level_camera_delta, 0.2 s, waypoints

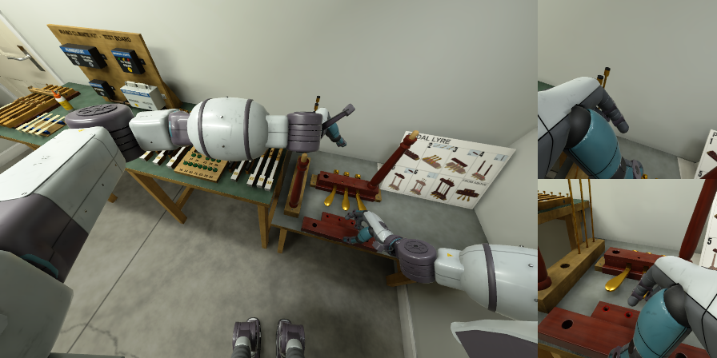R 317 692 267, -43 88 19, 30 -6 95, 47, tips 22 12 153, 22 104 155, 9 54 93. L 232 401 478, 72 68 14, 18 2 -98, 30, tips 21 -23 153, 22 -92 155, 9 -54 93. Base. Camera 790, 0 81 59, 100 0 0

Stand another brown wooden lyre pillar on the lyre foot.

R500500500500500500501t500499500i500500500m500500500 L447493506500507500501t501501500i500500500m500500499 B500500500
